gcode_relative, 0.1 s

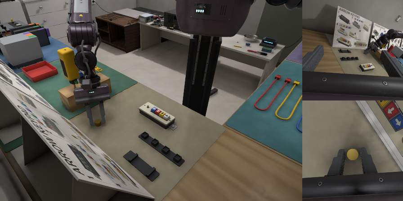R 550 -324 19, 32 19 -93, 53 -85 0, 29. L 528 300 273, 44 -90 -7, -82 -43 39, 110. Camera 1012 -11 501, -77 -20 -60, -25 97 0

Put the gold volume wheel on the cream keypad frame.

T1 G91 G1 X0.0 Y0.0 Z0.0 A0.0 B0.0 C0.0 S8.9
